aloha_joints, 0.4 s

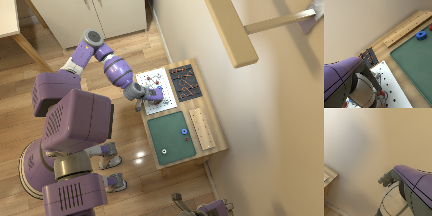R joints 21 117 20 111 102 -61 32, 473 -339 402, 0 0 -100, 100 0 0, 96, tips 15 -12 123, 21 106 124, 4 106 125, -13 107 122. L joints 81 64 -91 126 19 -64 82, 433 202 35, 0 0 -100, -100 -1 0, 4, tips 15 -33 124, 16 -58 125, 6 -45 63, -10 -43 56. Torso joints 432. Base. Camera 333 -258 1298, 9 32 -94, 96 -27 0
[1.420, 1.108, -1.587, 2.207, 0.339, -1.126, 1.434, 0.04, 0.015, -0.033, 0.124, 0.016, -0.058, 0.125, 0.006, -0.045, 0.063, -0.010, -0.043, 0.056, 0.373, 2.046, 0.357, 1.933, 1.782, -1.066, 0.559, 1.00, 0.015, -0.012, 0.123, 0.021, 0.106, 0.124, 0.004, 0.106, 0.125, -0.013, 0.107, 0.122, 0.432, 0.000, 0.000, 0.000]

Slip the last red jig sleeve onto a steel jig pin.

[1.406, 1.102, -1.589, 2.192, 0.322, -1.115, 1.441, 0.00, 0.017, -0.042, 0.122, 0.017, -0.050, 0.123, 0.006, -0.045, 0.063, -0.010, -0.042, 0.056, 0.373, 2.045, 0.357, 1.933, 1.782, -1.065, 0.559, 1.00, 0.015, -0.012, 0.123, 0.021, 0.106, 0.124, 0.004, 0.106, 0.125, -0.013, 0.107, 0.122, 0.432, 0.000, 0.000, 0.000]
